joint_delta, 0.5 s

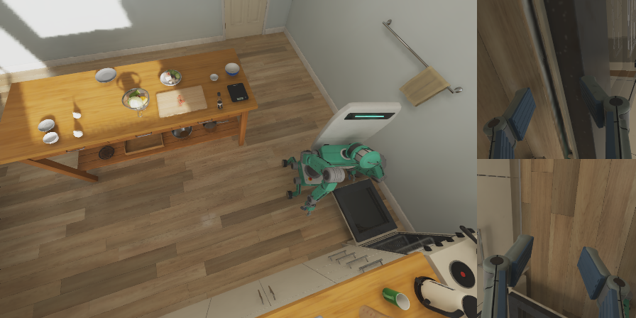R joints 144 -1 1 131 -9 14 -84, 466 -273 629, 45 4 -89, -89 -7 -46, 46. L joints 36 43 11 93 -34 103 -89, 91 540 260, 78 20 -59, 57 15 81, 46. Torso joints 14. Base. Camera 526 -952 2128, -37 5 -93, 4 100 4

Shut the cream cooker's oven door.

R499499500499501500500500 L261383640122585531579496 B500500500
